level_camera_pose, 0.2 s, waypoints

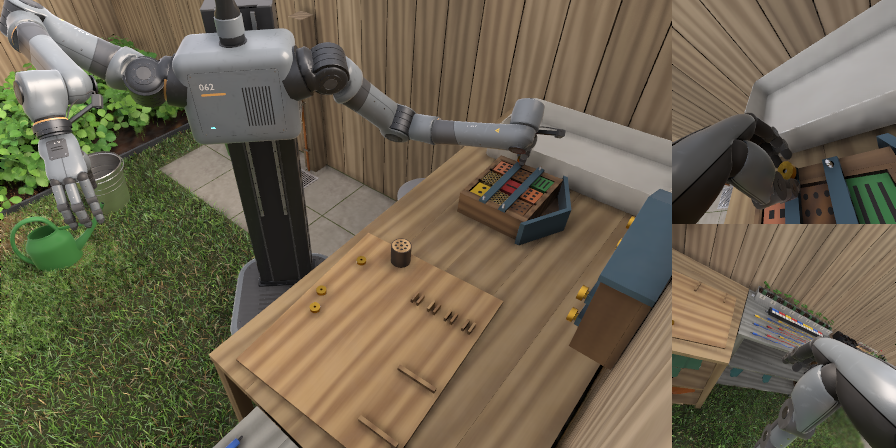R -517 593 727, 1 100 0, 37 -1 -93, 96, tips 17 -13 122, 29 106 123, 6 107 125, -18 107 121. L 506 846 1159, 1 100 -1, -38 -1 -93, 26, tips 17 -25 124, 26 -69 125, 6 -67 125, -13 -40 66. Base. Camera 946, -4 68 73, 100 5 0
R371648432501600500537499407096t500500500i500500500m500500500r500500500 L626712540501600499462499407026t500500500i500500500m500500500r500500500 B500500500

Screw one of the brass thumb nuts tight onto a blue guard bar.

L626712540501600499462499408018t500496500i500505500m500506500
